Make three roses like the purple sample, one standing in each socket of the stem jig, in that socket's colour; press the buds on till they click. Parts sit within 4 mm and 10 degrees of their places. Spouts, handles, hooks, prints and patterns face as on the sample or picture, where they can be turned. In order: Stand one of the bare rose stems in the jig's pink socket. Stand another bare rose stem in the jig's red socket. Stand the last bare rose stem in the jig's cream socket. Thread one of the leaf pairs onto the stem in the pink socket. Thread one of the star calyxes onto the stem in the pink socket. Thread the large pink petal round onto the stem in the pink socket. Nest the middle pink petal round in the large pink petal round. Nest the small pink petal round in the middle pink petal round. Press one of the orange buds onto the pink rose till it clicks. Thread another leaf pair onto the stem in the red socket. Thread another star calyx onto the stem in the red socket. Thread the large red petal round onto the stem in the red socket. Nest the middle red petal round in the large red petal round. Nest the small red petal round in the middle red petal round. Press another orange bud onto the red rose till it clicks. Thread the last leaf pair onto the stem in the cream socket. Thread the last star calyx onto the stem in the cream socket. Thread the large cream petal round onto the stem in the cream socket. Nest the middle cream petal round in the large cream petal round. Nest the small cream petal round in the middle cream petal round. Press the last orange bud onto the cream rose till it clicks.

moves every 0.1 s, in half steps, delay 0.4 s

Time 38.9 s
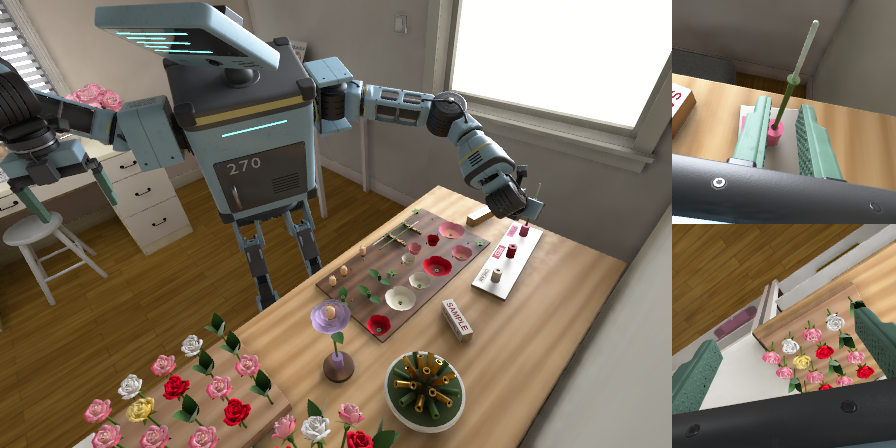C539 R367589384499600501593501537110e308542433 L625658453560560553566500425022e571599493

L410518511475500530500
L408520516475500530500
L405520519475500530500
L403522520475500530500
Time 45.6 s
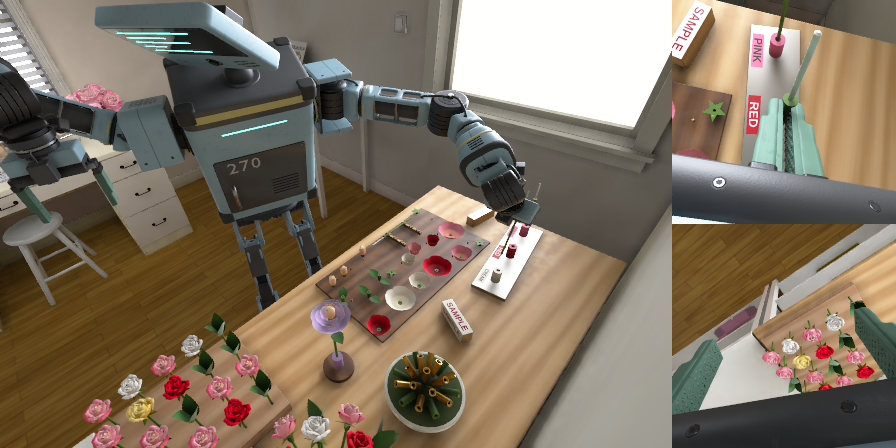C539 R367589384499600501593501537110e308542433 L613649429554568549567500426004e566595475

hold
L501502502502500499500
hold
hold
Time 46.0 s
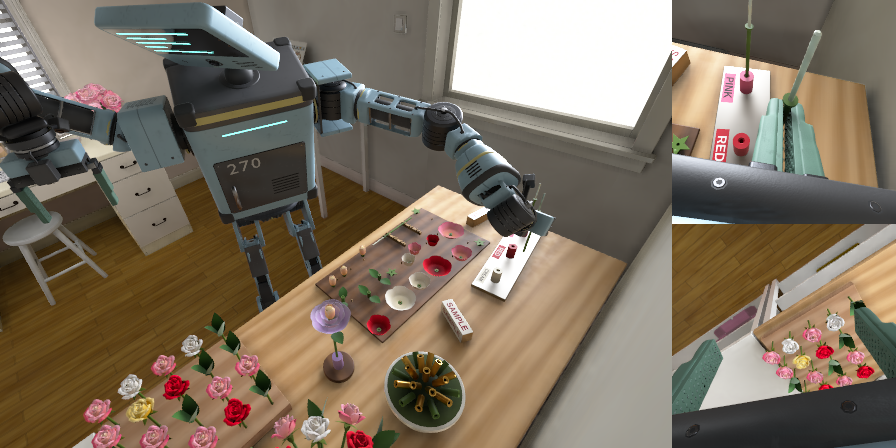C539 R367589384499600500593501537110e308542433 L619647426565550558566499425004e560598464

hold
hold
L497502514
L493504528
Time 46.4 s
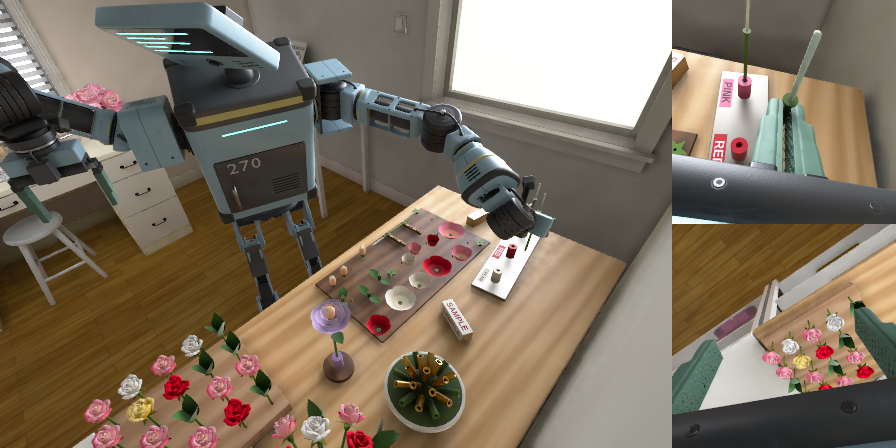C539 R367589384499600500593501537110e308542433 L619647426565549558567500425004e560598464

L490506542
L487508547
L490510538
L494512519
L496510508
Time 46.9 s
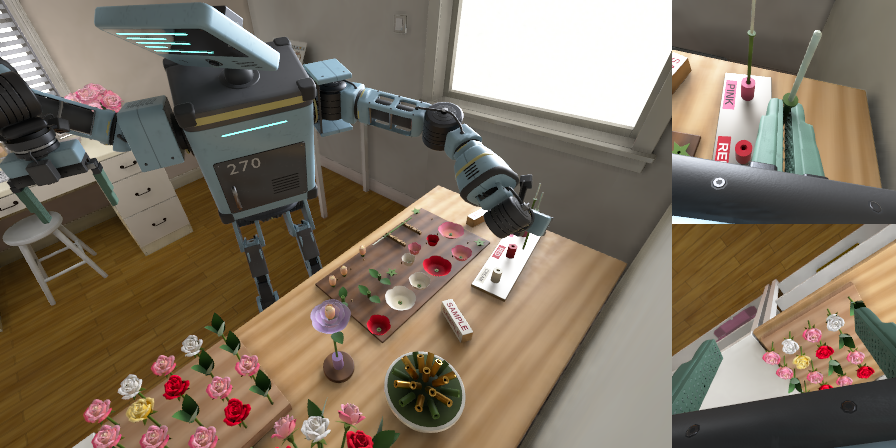C539 R367589384499600501593501537110e308542433 L618648431565549558566500425004e564598470

hold
hold
hold
L500502500
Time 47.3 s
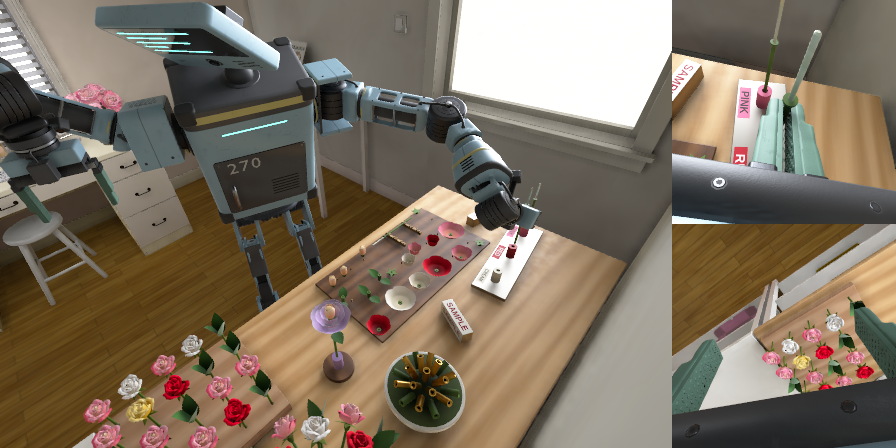C539 R367589385499600500593501537110e308542433 L616650436565549558566500425004e566598476

L502506499
L502510499
L502510499
L500510500
L500510500
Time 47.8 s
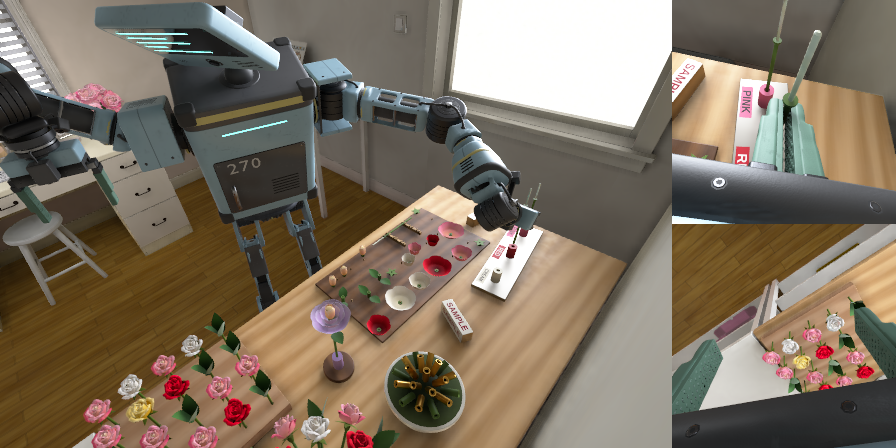C539 R367589384499600500593501537110e308542433 L616651437565549558567500425004e566598476

L500512500
L500512500
L500510500
L500510500
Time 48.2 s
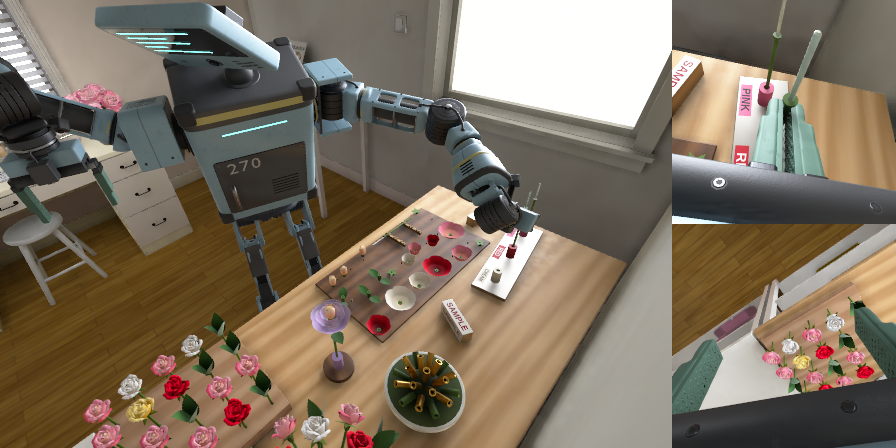C539 R367589384499600500593501537110e308542433 L616653437565549558567500425004e566600475

L500510500
L500510500
L500510500
L500512500
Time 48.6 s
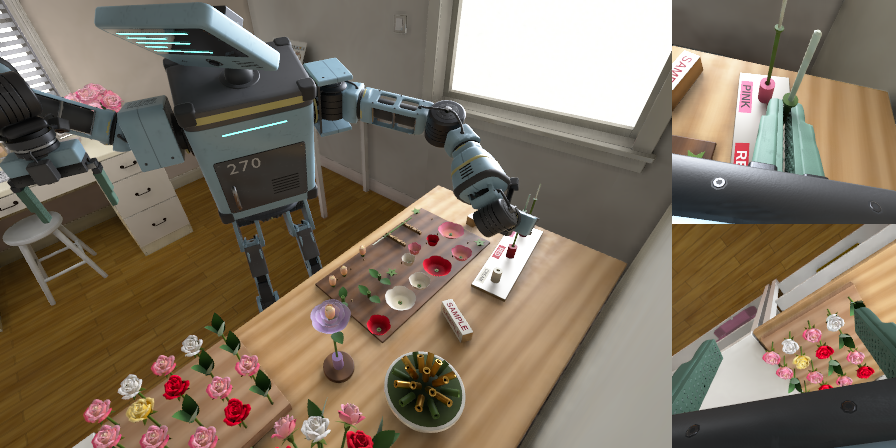C539 R367589384499600500593501537110e308542433 L616655437565549558567500425004e565601475

L500512500
L500510500
L500510500
L500510500e498498494
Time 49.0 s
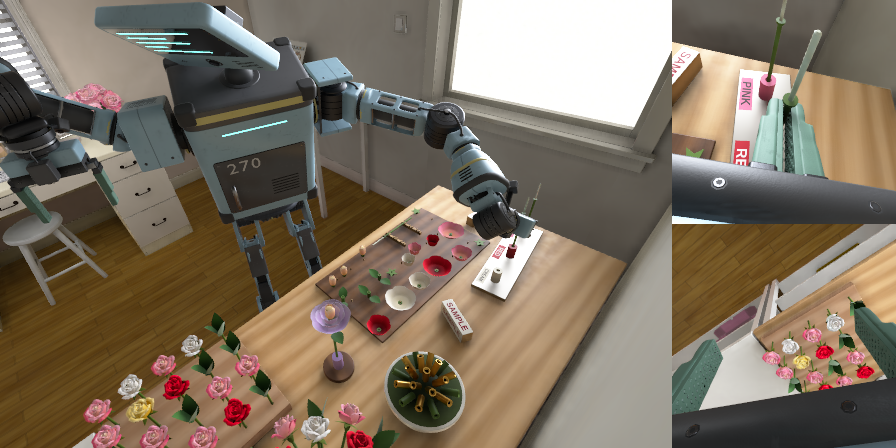C539 R367589384499600500593501537110e308542433 L616657437565549558567500425004e565602474

L500510500
L500510500
L500512500
L500510500
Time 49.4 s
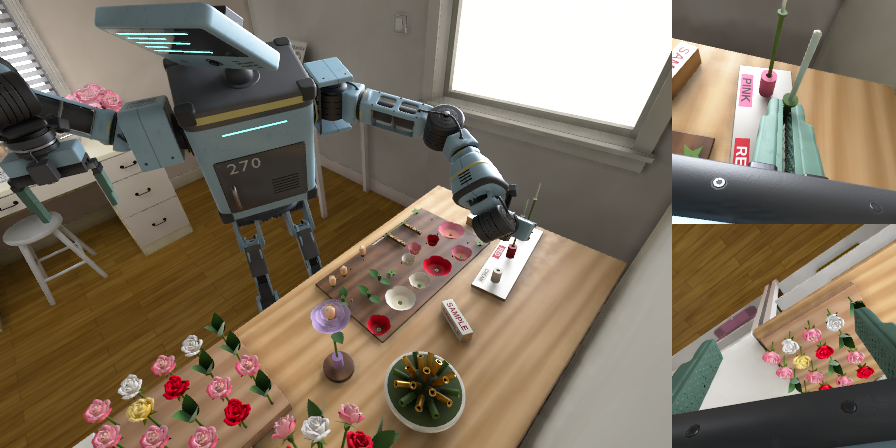C539 R367589384499600500593501537110e308542433 L616660437565549558566500425004e564603473

L500510500
L500510500
L501512502
L502502499500500500500
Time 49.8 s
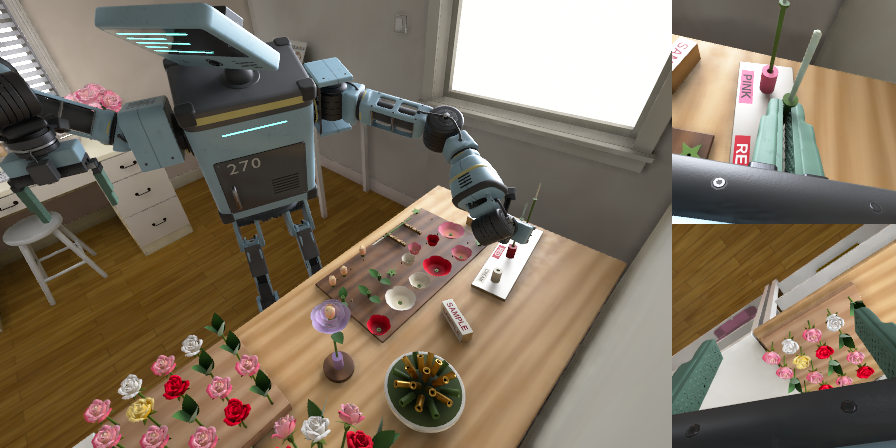C539 R367589384499600500593501537110e308542433 L617662436565549558567500425004e564604472

hold
hold
L501502502
hold
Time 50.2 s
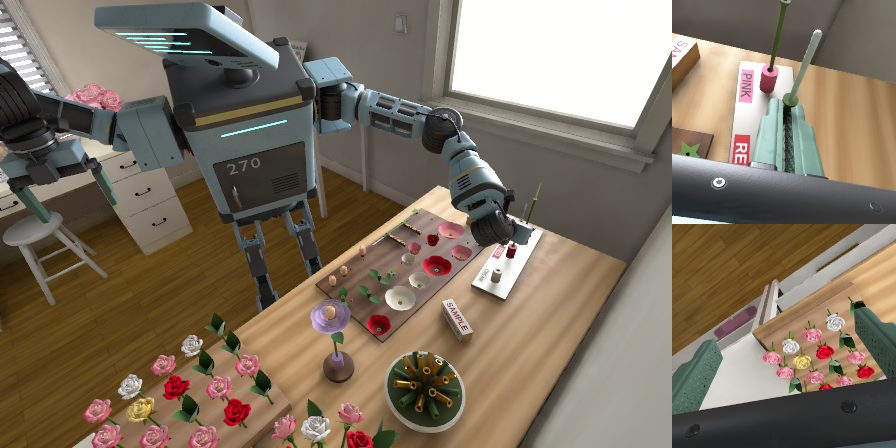C539 R366589385499600500593501537110e308542432 L616662436565548558567499425004e563604472

hold
L500502500500500500518
L501502502
hold
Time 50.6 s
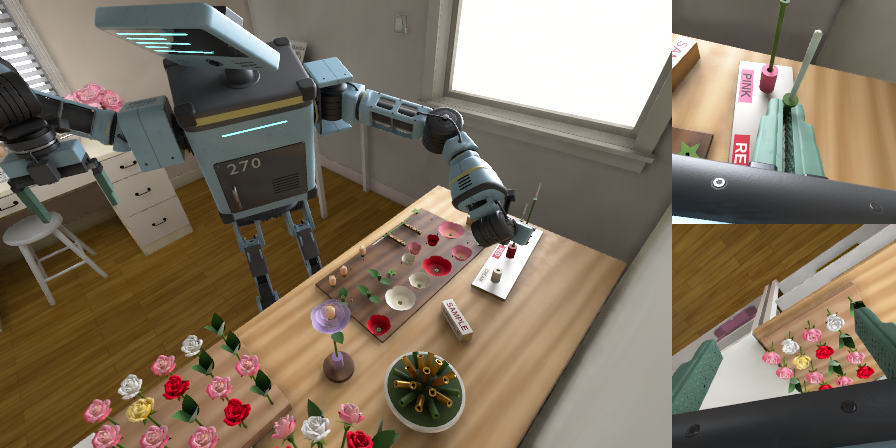C539 R367589384499600500593501537110e308542433 L616662436565549558567500425004e564604472

hold
hold
hold
hold
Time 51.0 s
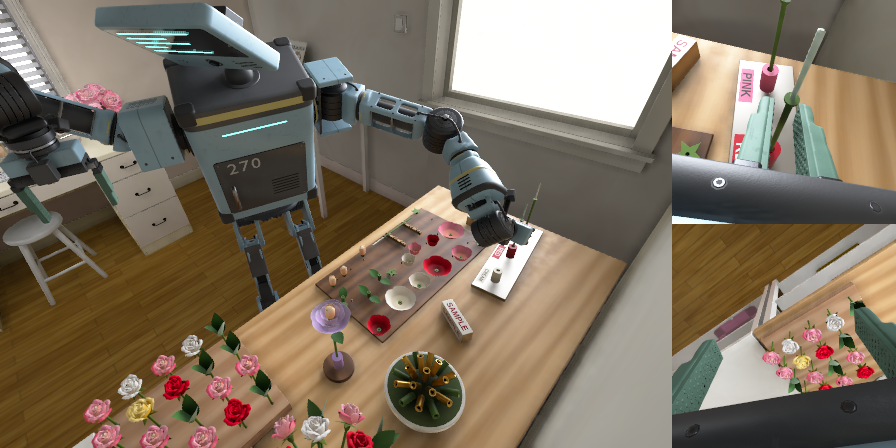C539 R367589384499600500593501537110e308542433 L617662437565549558567500425022e564604472

hold
hold
L487490488
L470480477499500503500
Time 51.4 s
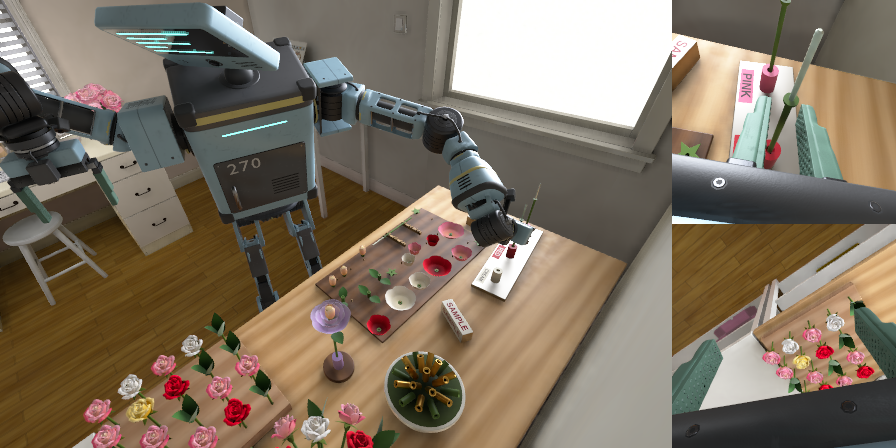C539 R367589384499600500593501537110e308542433 L617662437565549558567499425022e564604472

L452476473497500503500
L436478481496500506500
L415488501494500506500
L402500522493500509500e516478526
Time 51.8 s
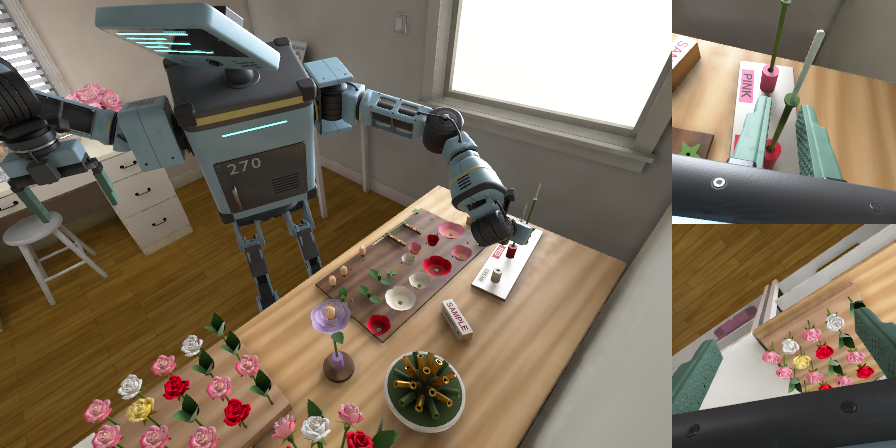C539 R367589385499600500593501537110e308542433 L615661435565549558567500425022e563603471

L396510537493498509500e515466524
L397514543494498508500e511466517
L398520547494498508500e508470510
L399522551494498506500e503470503
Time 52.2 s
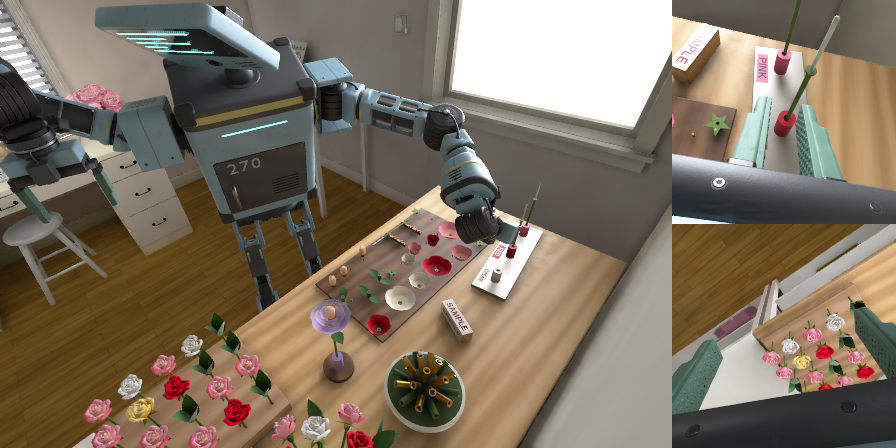C539 R367589384499600501593501537110e308542433 L599657433563554555566499425022e565600475

L401524555496498506500e501476497
L403524554494498508500e499490496
L403530554494496508500e499512498
L403530554494496508500e497522497
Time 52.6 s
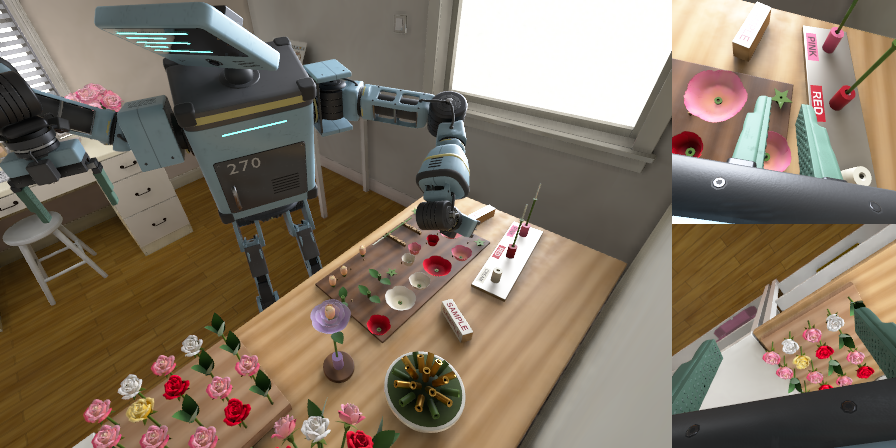C539 R367589384499600501593501537110e308542432 L576661442560561552566499425022e567593477

L405534555494498508500e495528493
L407536555494498508500
L411540553493498509500
L419542546493498511500
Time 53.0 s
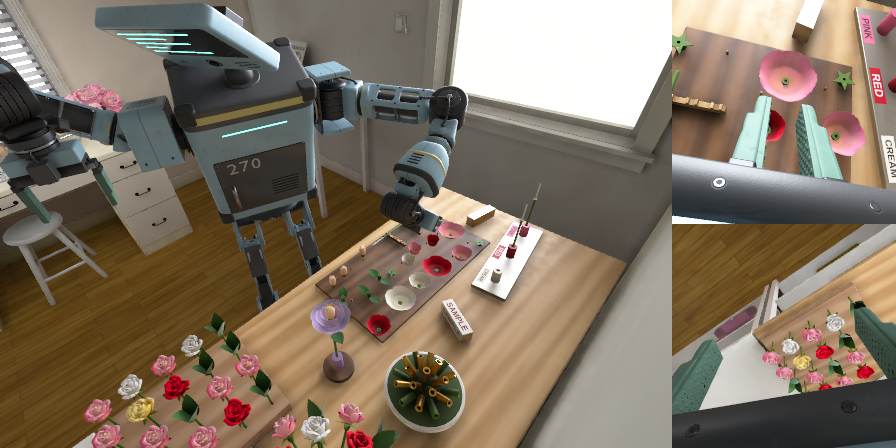C539 R367589384499600500593501537110e308542433 L555666453557566550567499426022e567594477

L446542532494500508500
L472540516496500506500
L489524506
L498508501
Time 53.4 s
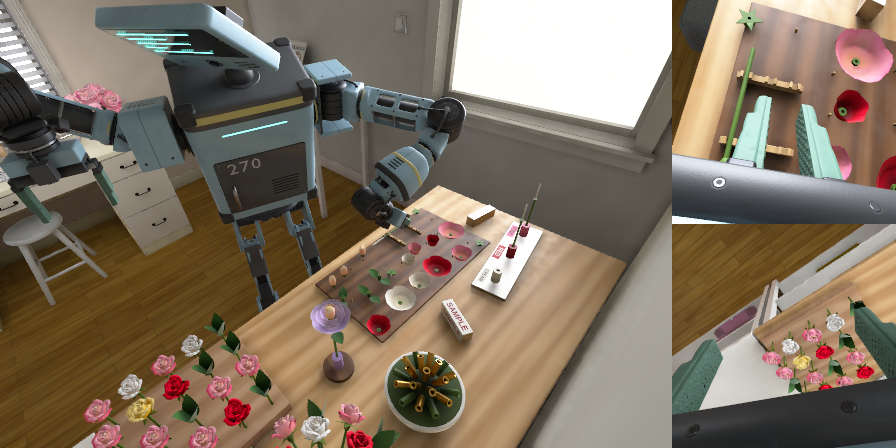C539 R367589384499600500593501537110e308542433 L533676465552572546567499426022e565602474

hold
hold
L508510504498500501492
L515522507498502501500
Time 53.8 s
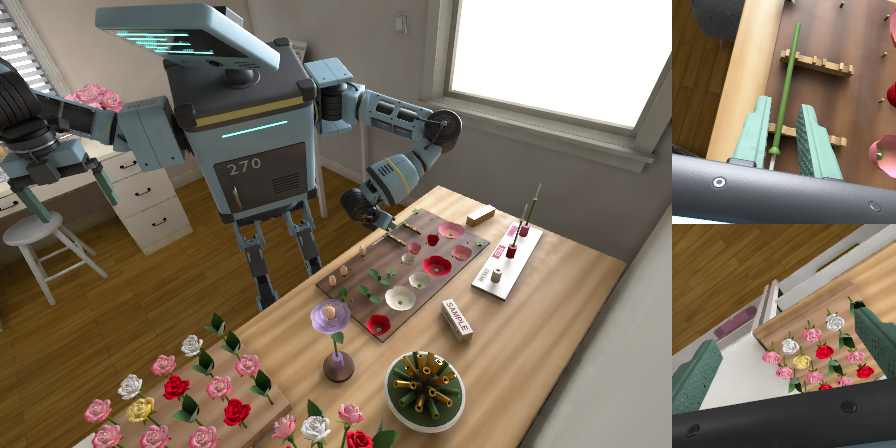C539 R367589384499600500593501537110e308542433 L530681468550574545567499426022e564606473

L517530513
L515532514
L513530512
L512524510
